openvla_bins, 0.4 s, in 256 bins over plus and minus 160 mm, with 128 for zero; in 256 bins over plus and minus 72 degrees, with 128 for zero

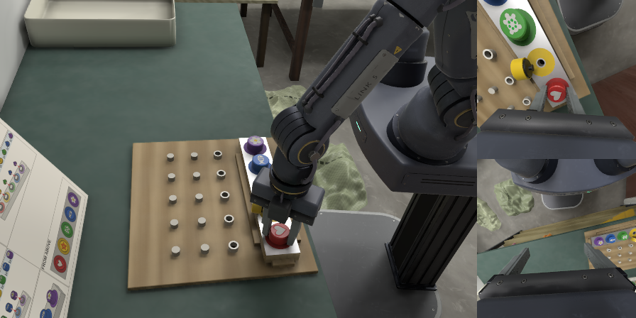R 167 -369 979, -7 74 67, -2 67 -74, 110. L 73 131 803, -7 74 67, 90 33 -27, 37. Base. Camera 679, 7 -74 -67

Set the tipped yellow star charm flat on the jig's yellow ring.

128 128 128 128 128 128 255 129 123 124 128 128 128 117 128 128 128
